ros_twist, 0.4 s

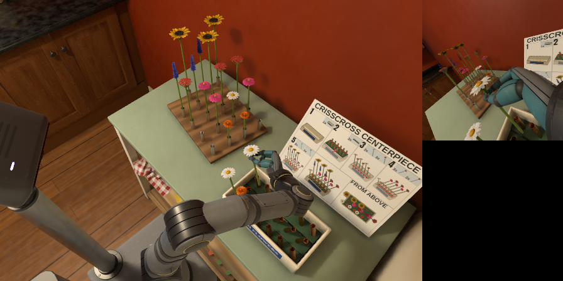R 466 57 248, -25 87 -42, 97 26 -5, 0, tips 14 31 104, 14 46 105, 5 36 57. Base. Camera 47 -222 1017, 38 44 -81, 75 -66 -1

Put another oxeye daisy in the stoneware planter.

twist: {linear: {x: -0.105, y: -0.079, z: -0.033}, angular: {x: 0.07, y: 0.09, z: 0.04}}
gripper: {position: 0.000}
thumb: {thumb_x: 0.000, thumb_y: 0.000, thumb_z: 0.000}
index: {index_x: 0.000, index_y: 0.000, index_z: 0.000}
middle: {middle_x: 0.000, middle_y: 0.000, middle_z: 0.000}
cmd_vel: {linear: {x: 0.000, y: 0.000}, angular: {z: 0.000}}
